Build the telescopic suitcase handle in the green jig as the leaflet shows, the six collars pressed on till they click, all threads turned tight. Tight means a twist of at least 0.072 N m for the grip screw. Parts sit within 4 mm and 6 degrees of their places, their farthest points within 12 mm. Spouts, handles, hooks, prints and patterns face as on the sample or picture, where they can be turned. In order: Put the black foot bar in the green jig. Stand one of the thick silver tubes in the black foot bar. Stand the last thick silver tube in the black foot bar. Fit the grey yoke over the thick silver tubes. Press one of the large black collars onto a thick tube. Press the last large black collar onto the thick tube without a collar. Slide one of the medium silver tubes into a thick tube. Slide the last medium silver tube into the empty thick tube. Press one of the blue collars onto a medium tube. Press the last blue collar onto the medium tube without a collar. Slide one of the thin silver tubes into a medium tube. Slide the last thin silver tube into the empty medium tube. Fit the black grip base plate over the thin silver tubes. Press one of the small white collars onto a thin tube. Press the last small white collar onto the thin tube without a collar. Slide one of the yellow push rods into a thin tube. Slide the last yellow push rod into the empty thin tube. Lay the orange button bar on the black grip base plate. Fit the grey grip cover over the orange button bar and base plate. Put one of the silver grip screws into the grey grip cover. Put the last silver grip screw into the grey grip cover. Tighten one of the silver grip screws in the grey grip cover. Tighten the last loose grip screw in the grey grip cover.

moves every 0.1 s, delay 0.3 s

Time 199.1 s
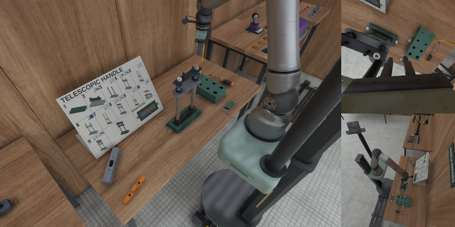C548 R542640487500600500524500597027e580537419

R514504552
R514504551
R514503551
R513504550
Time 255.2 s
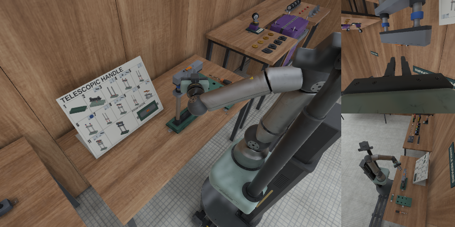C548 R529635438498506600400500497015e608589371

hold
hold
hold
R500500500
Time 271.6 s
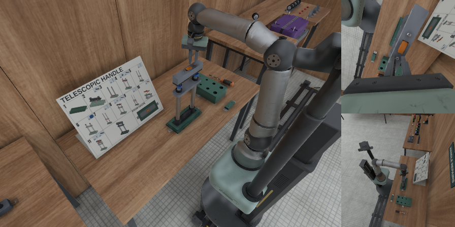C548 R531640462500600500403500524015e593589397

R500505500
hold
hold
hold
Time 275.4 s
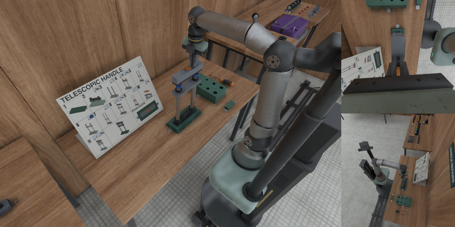C548 R531643462500600499571499429008e593589396

hold
hold
hold
hold
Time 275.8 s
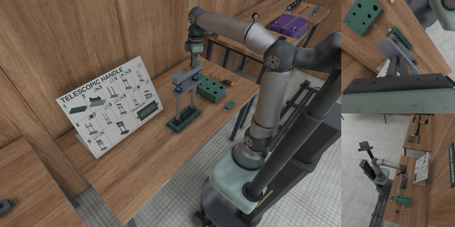C548 R531643462500600500512500401008e593589395

R500500500500500500510
R500500500500500500508
hold
hold
R500497500500496500500
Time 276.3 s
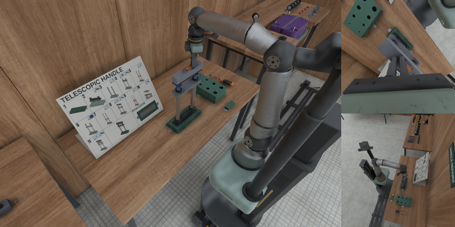C548 R531643462500600500511500401016e593589395

R500493500500488500500
R500493500500475500500
R500496500500459500500
R500499500499450500500
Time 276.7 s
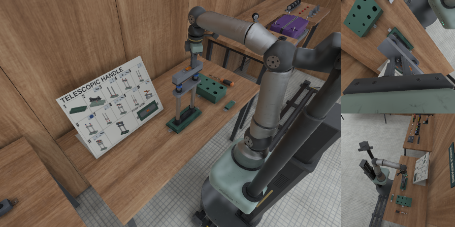C548 R531643462500600500514500401016e593589395

R500500500499447500500
R500501501500446500500
R500500501500446500500
R500500500500446500500
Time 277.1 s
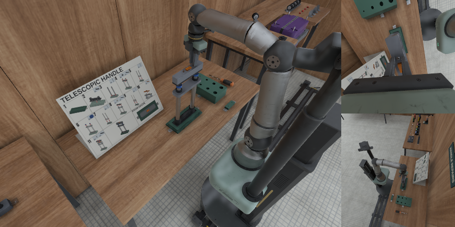C548 R531641462500600500563500423016e592589396

R500500500500446500500
R500500499500446500500
R500500500499446500500
R500500500499446500500
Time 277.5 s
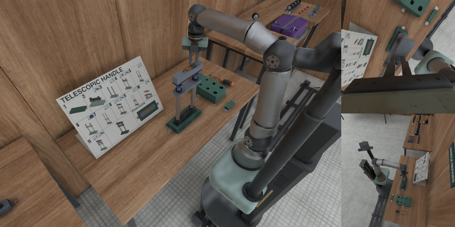C548 R531641462501600500600499493016e593589396

R500500500500447500500
R500500500500446500500
R500500500500446500500
R500500500500447500500
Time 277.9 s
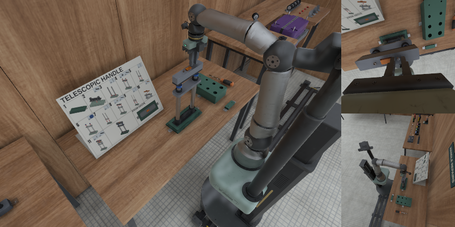C548 R531641462500600500573500568016e593589396

R500500500500446500500
R500500500499446500500
R500500500499446500500
R500500500500446501500
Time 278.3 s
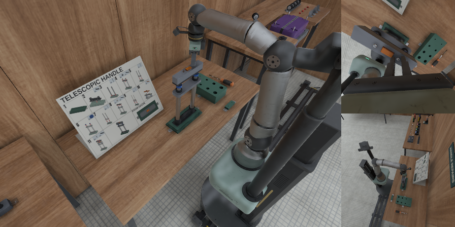C548 R531641462500600500501500600016e593589396

R500500500500446501500
R500502500500454500500
R500507500500468500500
R500508500500482500500
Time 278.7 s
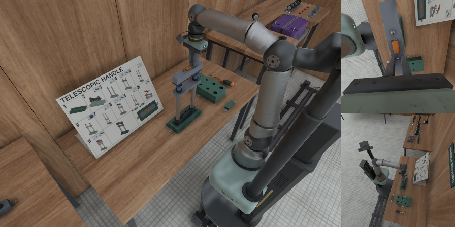C548 R531641462500600500421500561016e593589396

hold
hold
hold
R500500500500500500484
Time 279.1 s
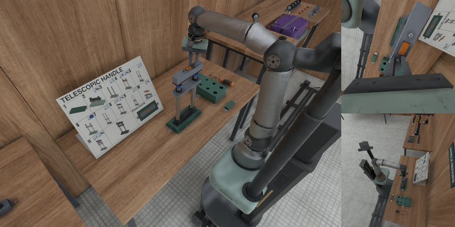C548 R531643462500600500403500523016e593589396

hold
hold
hold
R500500500500512500500
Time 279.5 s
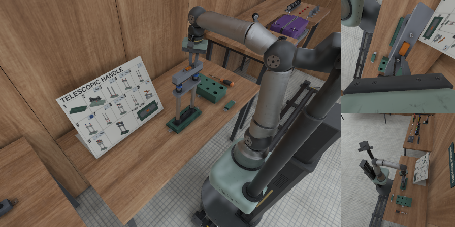C548 R531643462500600500403500523008e593589396

R500500500500533500500
R500500500500547500500
R500500500500552500500
R500500500500553500500
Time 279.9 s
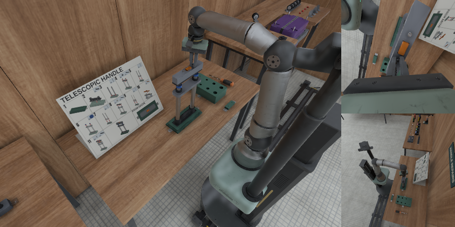C548 R531643462500600500407500537008e593589396

R500500500500552500500
R500500500500552500500
R500500500500552499500
R500500500500552499500
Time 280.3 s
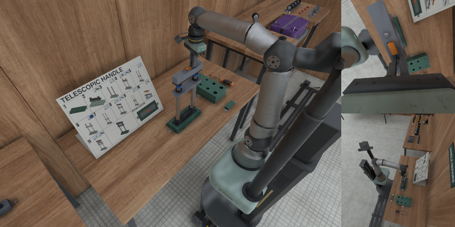C548 R531643462500600500460500592008e593589396

R500500500500553500500
R500500500500553500500
R500500500500552500500
R500500500500552500500
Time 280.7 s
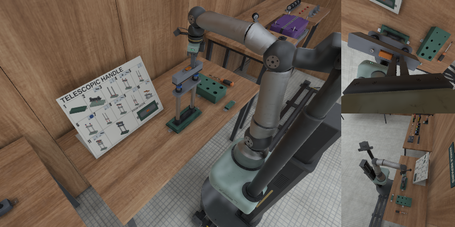C548 R531643462501600500537500593008e592589396

R500500500500553500500
R500499500500553500500
R500499500500552500500
R500500500500552500500
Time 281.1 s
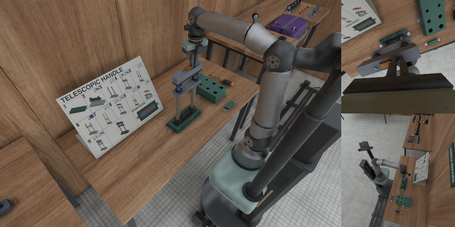C548 R531643462500600500592500539008e592589395

R500500500500552500500
R500500500500552500500
R500499500501553500500
R500499500501553500500
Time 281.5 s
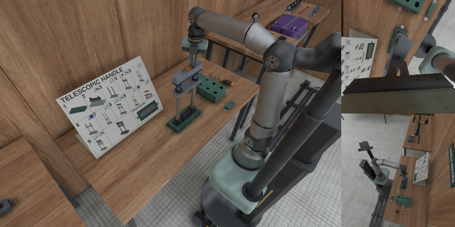C548 R531643462500600500592499462008e592589395

R500500500500552500500
R500500500500540500500
R500500500500520500500
hold
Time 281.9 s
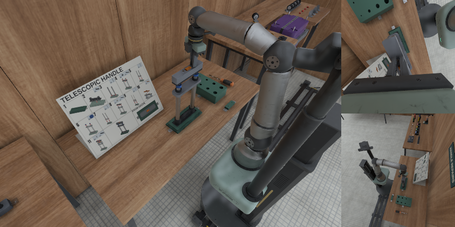C548 R531643462500600500537500407008e592589395

hold
R500500500500499500510
R500500500500500500508
R500499500500499500500
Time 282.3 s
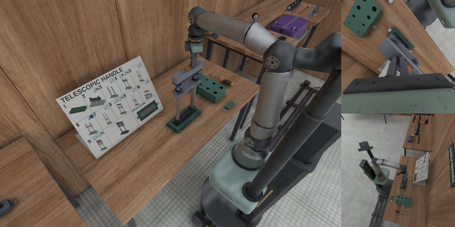C548 R531643462500600500511500401008e592589395

R500495500500492500500
R500492500500482500500
R500494500500467500500
R500499500500453500500
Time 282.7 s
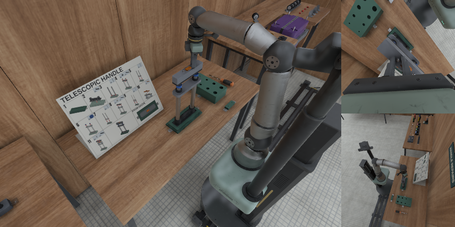C548 R531643462500600500513500401016e592589395

R500500500500447500500
R500500500500447500500
R500500500499447500500
R500500500499446500500
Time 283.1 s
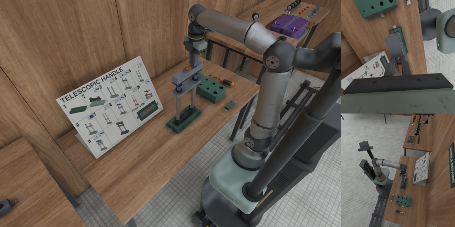C548 R531641462500600500564500423016e592589395

R500500500500446500500
R500500500500446500500
R500500500500446500500
R500500500500446500500
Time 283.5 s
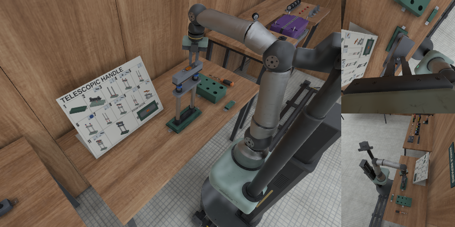C548 R531641462500600500600500493016e592589395

R500500500500446500500
R500500500500446500500
R500500500500447500500
R500500500500447500500
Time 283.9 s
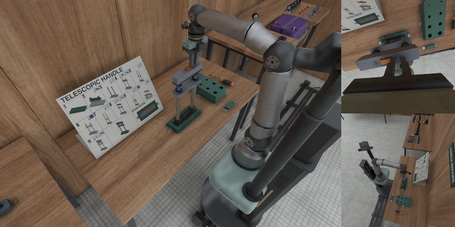C548 R531641462500600500573500568016e592589395

R500500500499446500500
R500500500499446500500
R500500500500446500500
R500500500500446500500
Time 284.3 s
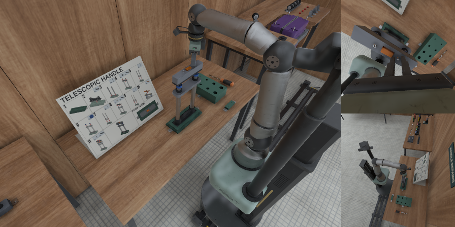C548 R531641462500600500501500600016e592589395

R500500500500446501500
R500501500500449501500
R500504500500461500500
R500508500500475500500
